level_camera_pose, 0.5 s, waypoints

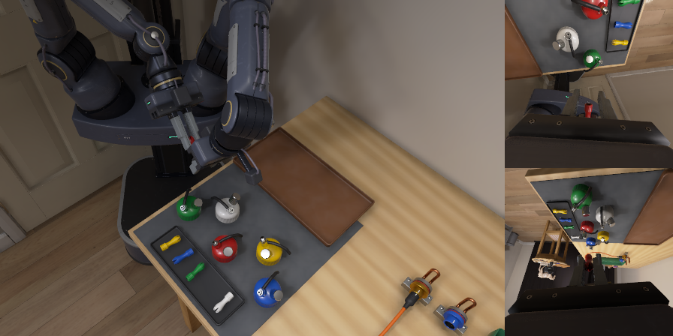R -94 644 550, 40 64 -66, 77 17 62, 15. L -66 668 509, -38 90 23, -79 -19 -59, 34. Camera 855, 5 80 60, 100 -6 0
R477661387540564434577517562015 L484667377462590523421481441034

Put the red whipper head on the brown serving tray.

R477661387540569440524555580011 L491677367466594501406466504034
